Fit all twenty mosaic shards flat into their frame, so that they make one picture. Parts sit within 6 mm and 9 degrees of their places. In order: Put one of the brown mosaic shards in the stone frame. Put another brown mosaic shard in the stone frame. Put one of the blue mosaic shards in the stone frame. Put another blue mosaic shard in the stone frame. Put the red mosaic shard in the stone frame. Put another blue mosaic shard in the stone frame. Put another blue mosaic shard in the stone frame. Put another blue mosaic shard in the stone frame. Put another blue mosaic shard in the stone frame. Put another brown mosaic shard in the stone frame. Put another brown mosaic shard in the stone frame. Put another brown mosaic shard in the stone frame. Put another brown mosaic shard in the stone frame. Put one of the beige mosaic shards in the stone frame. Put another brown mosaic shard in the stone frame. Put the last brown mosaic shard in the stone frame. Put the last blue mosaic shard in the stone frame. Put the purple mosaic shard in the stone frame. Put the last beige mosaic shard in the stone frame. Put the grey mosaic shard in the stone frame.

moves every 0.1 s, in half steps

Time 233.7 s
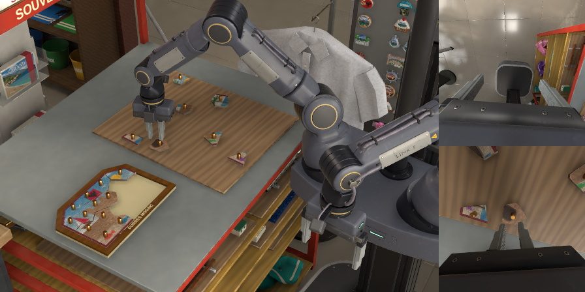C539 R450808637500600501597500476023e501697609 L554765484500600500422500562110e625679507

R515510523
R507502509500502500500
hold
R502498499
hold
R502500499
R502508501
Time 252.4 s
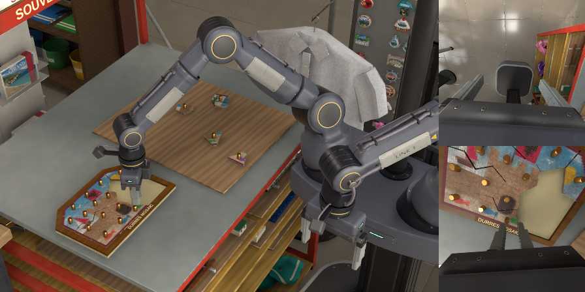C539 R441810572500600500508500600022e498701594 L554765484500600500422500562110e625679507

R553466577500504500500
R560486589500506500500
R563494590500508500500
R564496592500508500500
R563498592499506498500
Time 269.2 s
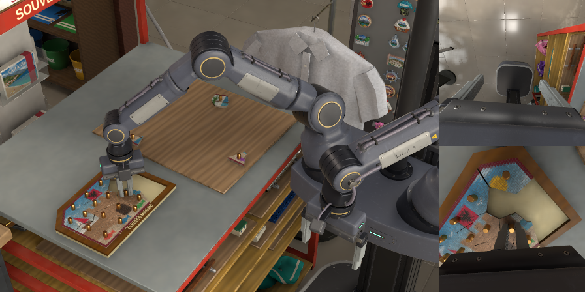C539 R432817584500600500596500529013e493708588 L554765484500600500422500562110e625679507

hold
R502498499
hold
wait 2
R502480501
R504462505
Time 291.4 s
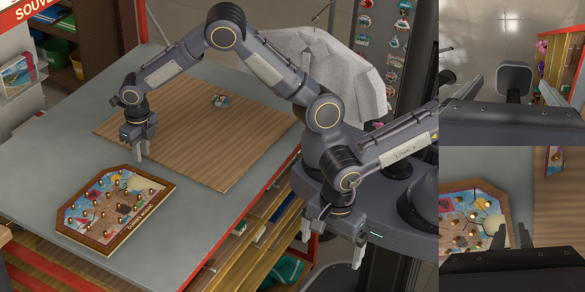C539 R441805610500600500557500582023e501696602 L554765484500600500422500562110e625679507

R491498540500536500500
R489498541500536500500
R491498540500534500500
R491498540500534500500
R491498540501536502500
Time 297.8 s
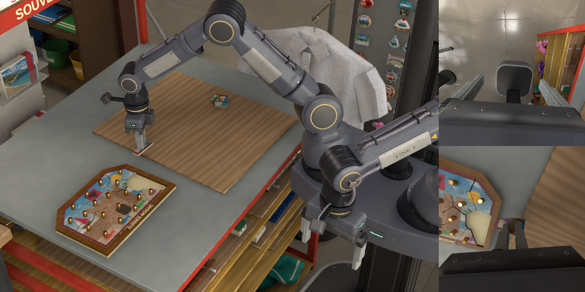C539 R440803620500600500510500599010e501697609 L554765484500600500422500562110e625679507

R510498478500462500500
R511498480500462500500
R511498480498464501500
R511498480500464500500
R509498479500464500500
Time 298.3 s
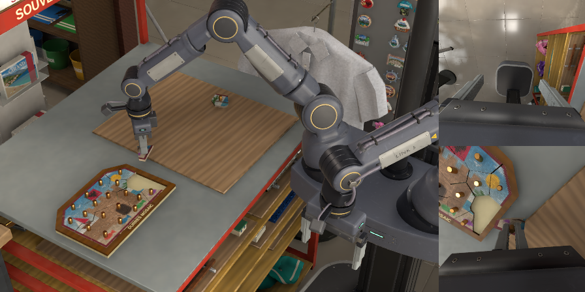C539 R442804615500600500474500597010e503695609 L554765484500600500422500562110e625679507

R509500479500464500500
R511500480500464500500
R511498480501462502500
R510500478500462500500
R511500480500464500500
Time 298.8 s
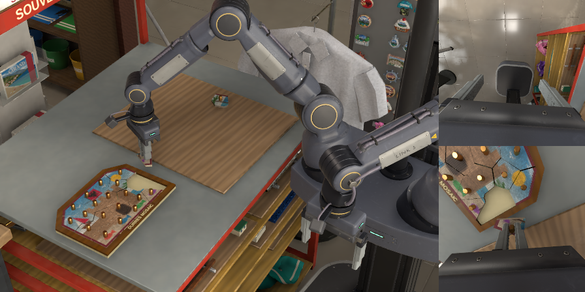C539 R444804609500600500442500582010e504694610 L554765484500600500422500562110e625679507

R511500480500464500500
R511500480500464500500
R509502481500464500500
R509502479498462501500
R511504480500464500500
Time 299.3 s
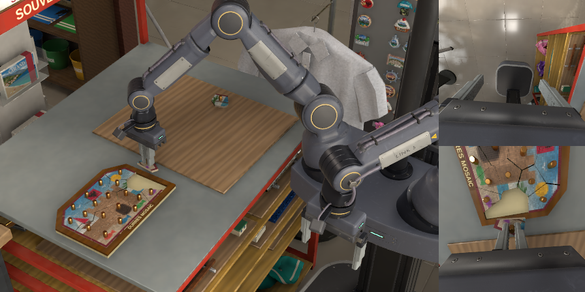C539 R446805603500600500417500556010e505694610 L554765484500600500422500562110e625679507

R511504480500464500500
R510506478500462500500
R511506480500462500500
R511508480500464500500
R509510481500466500500
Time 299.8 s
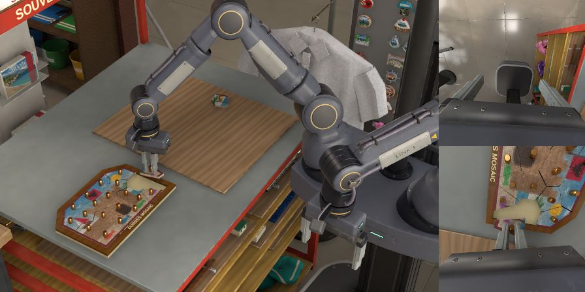C539 R449807598500600500403500524010e504694610 L554765484500600500422500562110e625679507

R508510483500468500500
R507506488501478502500
R506504492499488502500
R505500496498494501500
hold
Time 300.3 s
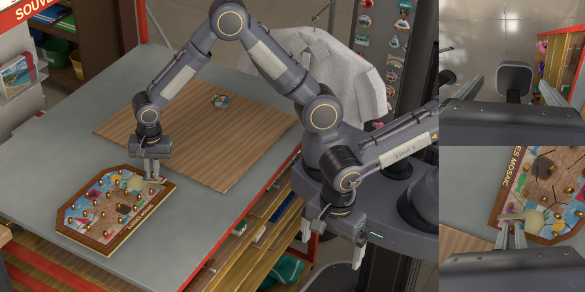C539 R450810595500600500400500506010e504695610 L554765484500600500422500562110e625679507

hold
R502508501
R502520499
R500524500
R501522502
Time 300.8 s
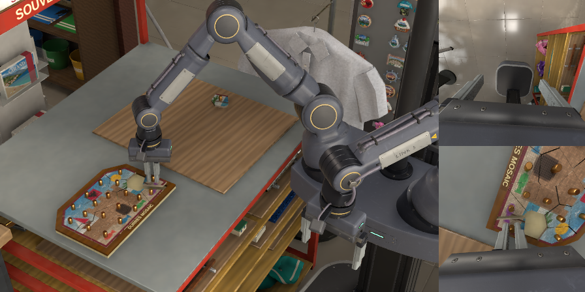C539 R450813594500600500400500506010e501697609 L554765484500600500422500562110e625679507

R505516503
R507510502
R506504500
R504502501502500499512
hold
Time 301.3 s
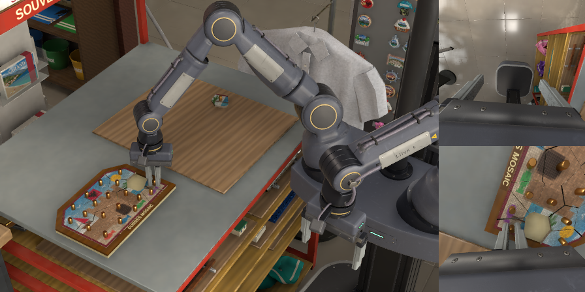C539 R450816595500600500400500506010e500698609 L554765484500600500422500562110e625679507

R502500501500500500500
hold
hold
hold
hold
hold
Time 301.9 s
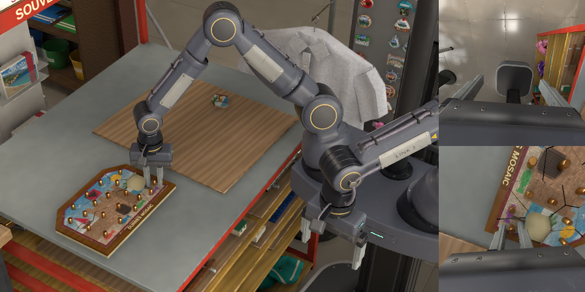C539 R450817595500600500400500506022e500699609 L554765484500600500422500562110e625679507

R502480499
R505460505
R516448527500508500500
R525448553500518500500
R536464577500526500500
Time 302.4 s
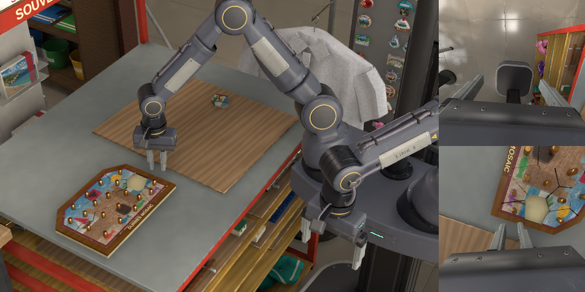C539 R454806603500600500401500515022e507692612 L554765484500600500422500562110e625679507

R545482591500530500500
R546494597500532500500
R546496597500532500500
R549498598500532500500
R548498597500532500500
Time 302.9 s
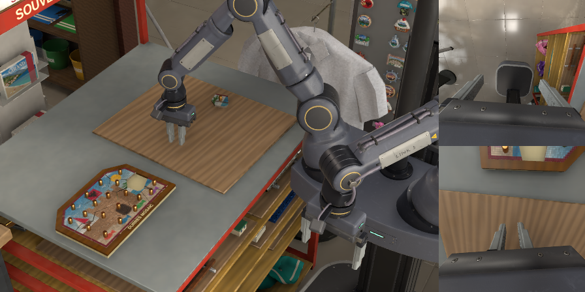C539 R465805627500600500409500541022e516687619 L554765484500600500422500562110e625679507

R546498597500532500500
R546498597500532500500
R547498599502532499500
R547498599502532499500
R547498599500532500500
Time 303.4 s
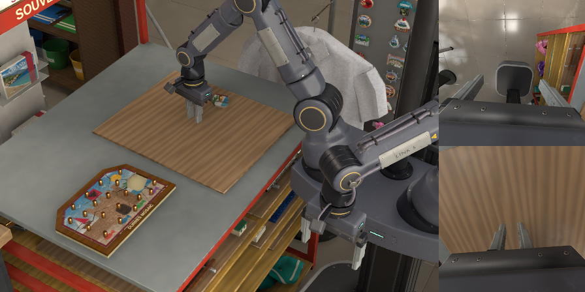C539 R479805657500600500428500569022e519687625 L554765484500600500422500562110e624679507

R549498598500532500500
R549498598500532500500
R549500598501532502500
R546504597500532500500
R545508593502532499500
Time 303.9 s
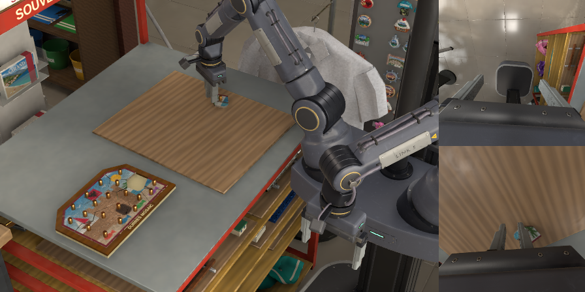C539 R491806684500600500453500588022e518691633 L554765484500600500422500562110e624679507

R539512580502528499500
R530514560500520500500
R521514538500512500500
R512510521501506502500
hold
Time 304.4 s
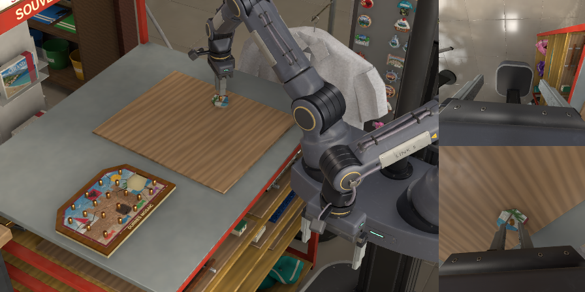C539 R497809696500600500466500594022e516698641 L554765484500600500422500562110e625679507

hold
R502498499
hold
R502500499
R502508499
R501518498
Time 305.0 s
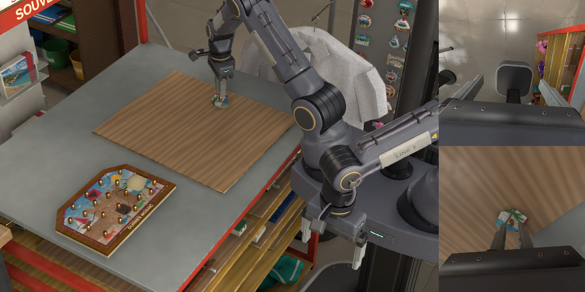C539 R497811696500600500465500594022e516698642 L554765484500600500422500562110e625679507

R502524499
R502526499500502500500
R502522499
R502512499
R502504499
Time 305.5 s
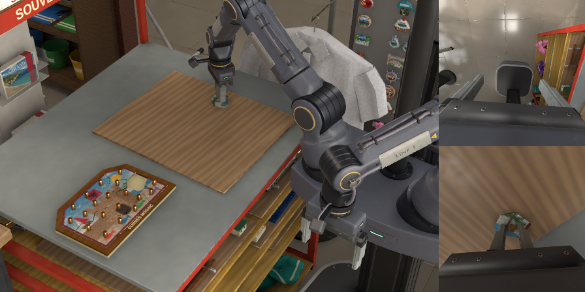C539 R497816696500600500466500594022e514701644 L554765484500600500422500562110e625679507

hold
R502500499500500500477
hold
hold
hold
hold
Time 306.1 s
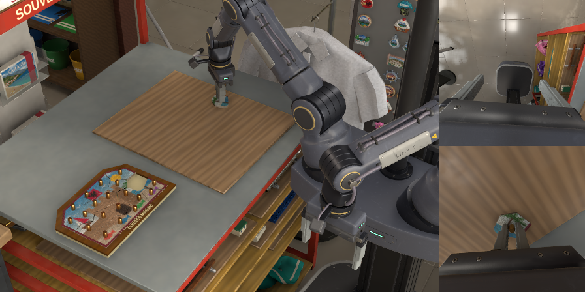C539 R497817696500600500466500594011e514702644 L554765484500600500422500562110e625679507

hold
hold
hold
R502480499
R499458496
R487442477
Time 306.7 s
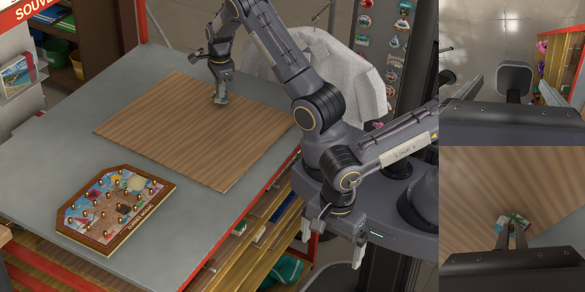C539 R496811695500600500466500594010e515699642 L554765484500600500422500562110e625679507

R474438453500502500500
R461456430500504500500
R451478414500506500500
R445492408500506500500
R444496406500506500500
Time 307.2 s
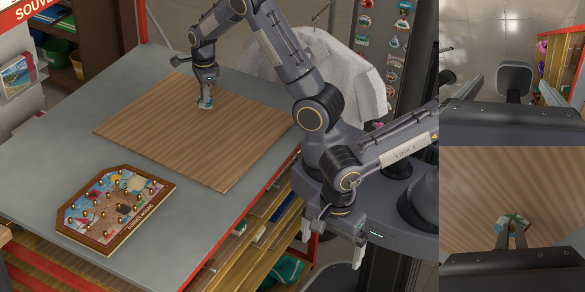C539 R483803673500600501471499596010e517690630 L554765484500600500422500562110e625679507

R447498407498506501500
R446500405498506501500
R444500404500506500500
R446498403500506500500
R447498407498506501500
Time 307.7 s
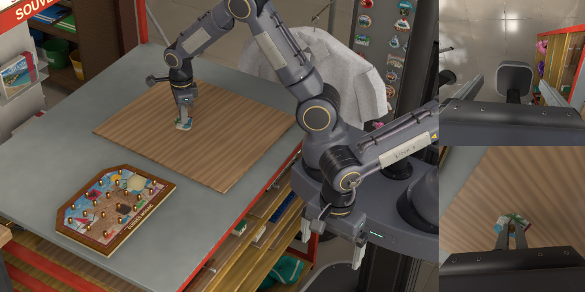C539 R468803647500600501476500597010e515688621 L554765484500600500422500562110e624679507

R445498408
R447498407498504501500
R446498405501506502500
R446498405501506502500
R447500407498506501500
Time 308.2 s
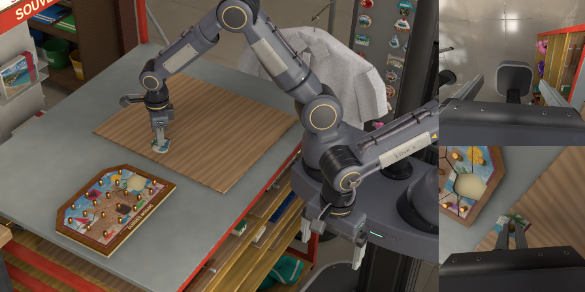C539 R452803621500600500481500598010e509691613 L554765484500600500422500562110e625679507

R446504405498506501500
R447508407500506500500
R452516420500506500500
R464522438
R477520457499502502500
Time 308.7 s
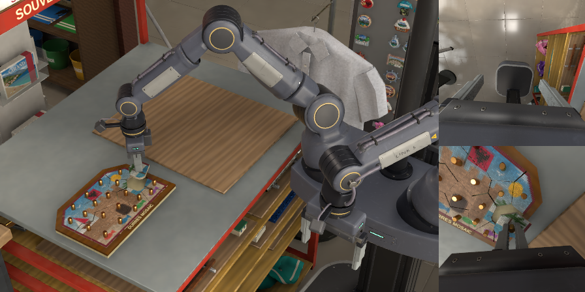C539 R439808600501600500485500599010e500698602 L554765484500600500422500562110e625679507

R490512478
R498504492
hold
hold
hold
R502506501500502500500
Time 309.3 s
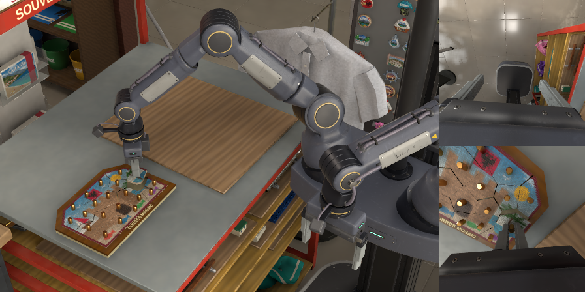C539 R438809598500600500486500599010e498700601 L554765484500600500422500562110e625679507

R502516501
R502518501
R502516501
R502514501
R502510501
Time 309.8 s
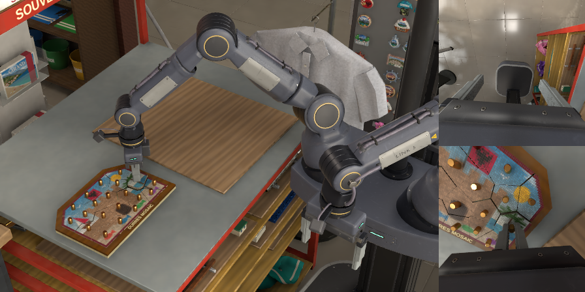C539 R438814598500600500487500599010e496702600 L554765484500600500422500562110e625679507

R502508501
R504506501
R504504499
R502502499
hold
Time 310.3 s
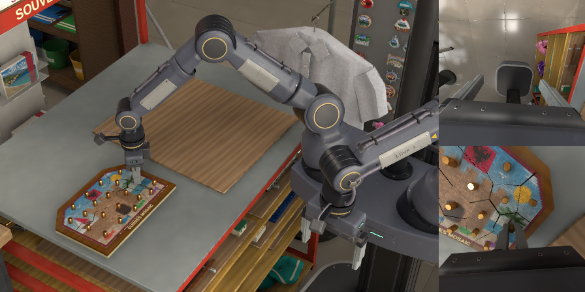C539 R438817598500600500487500599010e495704600 L554765484500600500422500562110e625679507

hold
R502498501500500500513
hold
hold
hold
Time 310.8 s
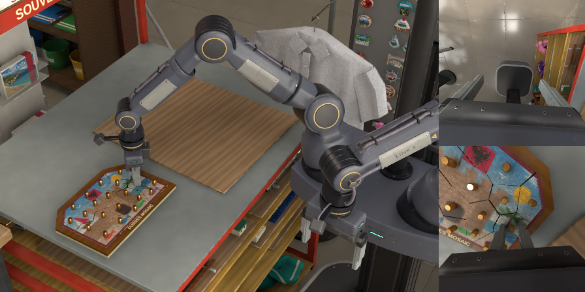C539 R438817598500600500487500599023e495704600 L554765484500600500422500562110e625679507

hold
hold
R502482499
R501462498500500500540
R500438492500500500540
R497418482500500500540
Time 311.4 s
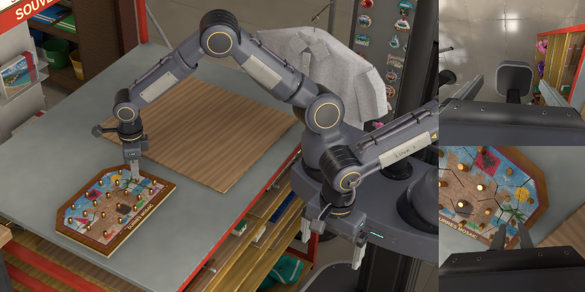C539 R437807597500600500487500599024e498700600 L554765484500600500422500562110e625679507

R491412467500500500540
R484414452500500500540
R482418443500500500540
R481420441500500500540
R483430449500500500537
